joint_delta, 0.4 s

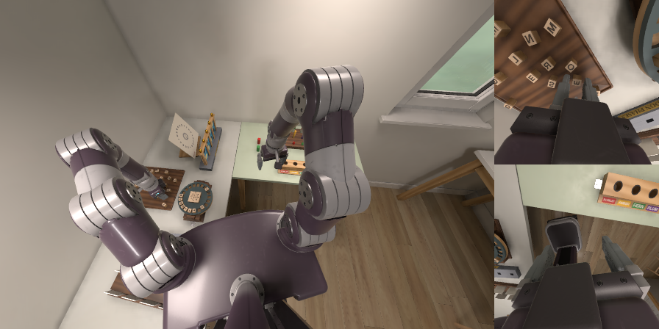R joints 4 8 31 115 0 25 -4, 358 -207 1009, 0 0 -100, 0 -100 0, 94. L joints 23 50 23 95 0 11 -90, 404 334 837, 0 0 -100, -92 -40 0, 27. Torso joints 783. Base. Camera 9 -15 1643, 50 -12 -86, -23 -97 0

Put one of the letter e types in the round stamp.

L500505501497500497500500 B500500500
